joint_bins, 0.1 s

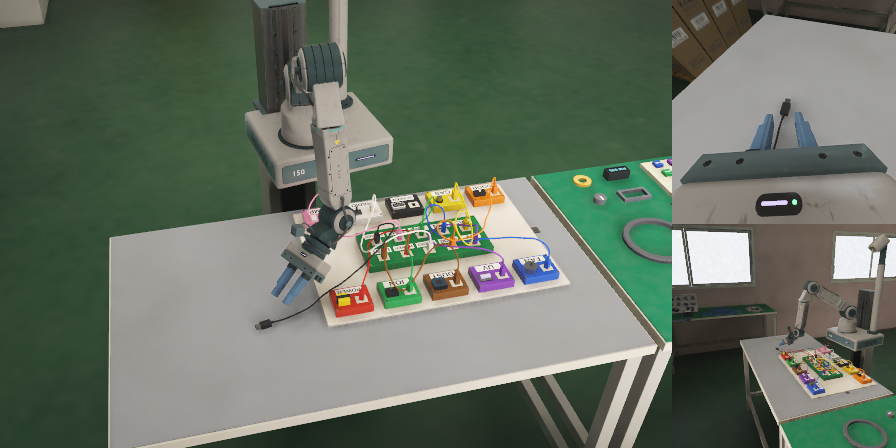R joints 14 53 3 117 -116 50 -12, 542 -243 64, 30 -74 -61, -93 -37 -1, 29. Torso joints 587. Base. Camera 1728 -586 1241, -73 29 -62, 38 93 0

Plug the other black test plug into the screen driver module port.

128 132 127 118 141 126 119 75 128 128 128 128
